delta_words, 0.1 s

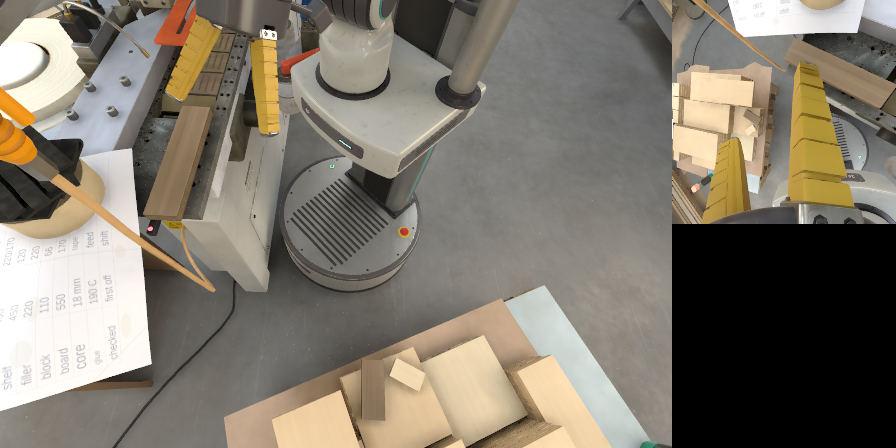R -118 293 302, -26 88 -40, -67 14 73, 101. Camera 1039, 3 90 44, 100 -3 0

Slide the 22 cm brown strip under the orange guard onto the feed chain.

R left 52 down 20 away 16 tipaway 1 cw 7 tipleft 1
